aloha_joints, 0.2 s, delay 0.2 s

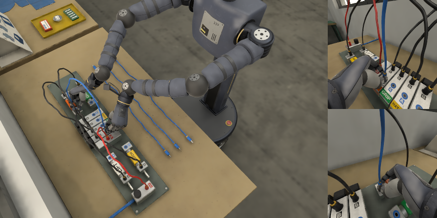R joints 73 24 -93 58 24 -46 126, 793 -186 59, 51 35 -79, 67 -74 11, 0, tips 17 38 123, 16 59 126, 7 45 63, -10 43 56, -22 42 51. L joints 82 -1 -110 55 35 -71 151, 739 11 73, 57 -22 -79, -48 -87 -10, 0, tips 17 -38 124, 16 -59 126, 6 -45 63, -10 -43 56, -22 -42 51. Torso joints 670. Base. Camera 906 605 1155, -35 -40 -85, -78 63 2
[1.423, -0.015, -1.921, 0.963, 0.618, -1.247, 2.629, 0.00, 0.017, -0.038, 0.124, 0.016, -0.059, 0.126, 0.006, -0.045, 0.063, -0.010, -0.043, 0.056, -0.022, -0.042, 0.051, 1.277, 0.420, -1.623, 1.011, 0.423, -0.797, 2.204, 0.00, 0.017, 0.038, 0.123, 0.016, 0.059, 0.126, 0.007, 0.045, 0.063, -0.010, 0.043, 0.056, -0.022, 0.042, 0.051, 0.670, 0.000, 0.000, 0.000]

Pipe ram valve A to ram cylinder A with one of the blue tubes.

[1.447, 0.018, -1.891, 1.016, 0.647, -1.259, 2.616, 0.00, 0.020, -0.074, 0.105, 0.023, -0.021, 0.105, 0.006, -0.045, 0.063, -0.010, -0.043, 0.056, -0.021, -0.042, 0.051, 1.317, 0.438, -1.640, 1.036, 0.524, -0.809, 2.159, 0.00, 0.020, 0.072, 0.105, 0.024, 0.022, 0.105, 0.006, 0.045, 0.063, -0.010, 0.043, 0.056, -0.021, 0.042, 0.051, 0.668, 0.000, 0.000, 0.000]
